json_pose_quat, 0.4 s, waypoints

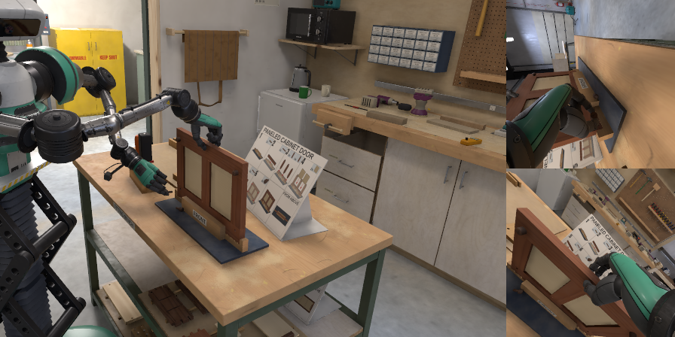R 548 173 280, 8 11 -99, 54 83 14, 12, tips 21 44 119, 23 73 125, 3 69 124, -10 40 66, -21 39 60. L 373 278 62, 63 40 -66, -53 85 0, 4, tips 15 -33 124, 16 -59 125, 7 -44 66, -10 -41 59, -21 -41 54. Base. Camera 829 -1026 700, -10 93 -37, 99 13 6
{"right": {"position": [0.548, 0.173, 0.280], "rotation": [0.025, 0.285, 0.956, 0.064], "gripper": 0.012, "thumb": [0.021, 0.044, 0.119], "index": [0.023, 0.073, 0.125], "middle": [0.003, 0.069, 0.124], "ring": [-0.010, 0.040, 0.066], "little": [-0.021, 0.039, 0.060]}, "left": {"position": [0.373, 0.278, 0.062], "rotation": [0.395, -0.253, 0.876, 0.115], "gripper": 0.004, "thumb": [0.015, -0.033, 0.124], "index": [0.016, -0.059, 0.125], "middle": [0.007, -0.044, 0.066], "ring": [-0.010, -0.041, 0.059], "little": [-0.021, -0.041, 0.054]}, "base": [0.000, 0.000, 0.000]}

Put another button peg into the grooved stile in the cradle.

{"right": {"position": [0.548, 0.173, 0.281], "rotation": [0.025, 0.286, 0.956, 0.064], "gripper": 0.000, "thumb": [0.022, 0.071, 0.102], "index": [0.021, 0.050, 0.118], "middle": [0.004, 0.051, 0.116], "little": [-0.021, 0.039, 0.059]}, "left": {"position": [0.370, 0.276, 0.069], "rotation": [0.395, -0.254, 0.875, 0.116], "gripper": 0.000, "thumb": [0.016, -0.039, 0.122], "index": [0.017, -0.053, 0.124], "middle": [0.006, -0.044, 0.067], "ring": [-0.011, -0.042, 0.059], "little": [-0.021, -0.040, 0.054]}}
